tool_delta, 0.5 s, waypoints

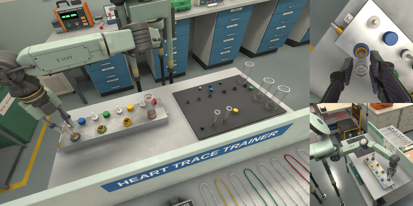R -384 390 302, 0 100 0, 55 0 84, 28. Base. Camera 521, -8 71 70, 99 11 0

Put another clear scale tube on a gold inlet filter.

R485512442500500500500 B500499500
